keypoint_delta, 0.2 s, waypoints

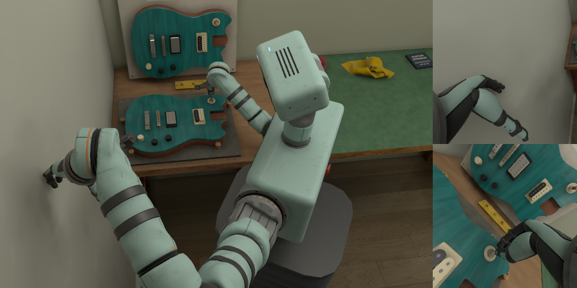R -1 1135 1227, 0 100 0, -14 0 99, 1, tips 13 32 104, 18 44 105, 3 46 105. L -258 680 456, 0 100 0, 92 0 -39, 81, tips 13 10 103, 18 -89 104, 4 -90 105. Base. Camera 1223, 1 76 65, 100 -2 0

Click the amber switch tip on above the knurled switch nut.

R501507500499499505500499496t501515494i499492497m501493496 L501500500499500500499500500m500500500 B500500500
